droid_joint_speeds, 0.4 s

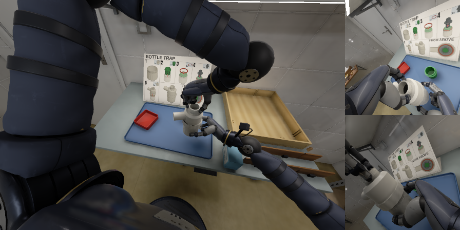R joints 44 33 -66 109 -93 22 -132, 434 103 122, -41 88 -24, 91 43 0, 61, tips 15 8 125, 23 83 125, 6 84 125, -10 42 56, -22 42 50. L joints 138 12 -120 110 115 -97 152, 432 107 244, 0 1 -100, -26 -97 -1, 34, tips 16 -22 124, 24 -70 125, 6 -71 126, -10 -43 56, -22 -42 51. Torso joints 624. Camera 121 37 534, 60 31 -74, 46 -89 0

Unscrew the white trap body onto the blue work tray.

[0.00, 0.00, 0.00, 0.00, 0.00, 0.00, 0.00, 0.52, 0.000, 0.000, 0.000, 0.000, 0.000, 0.000, 0.000, 0.000, 0.000, 0.000, 0.000, 0.000, 0.000, 0.000, 0.000, 0.18, 0.07, 0.13, -0.16, 0.11, -0.24, -0.23, 0.80, 0.001, 0.003, 0.002, -0.002, -0.002, 0.000, 0.000, 0.000, 0.000, 0.000, 0.000, 0.000, 0.000, 0.000, 0.000, 0.000]
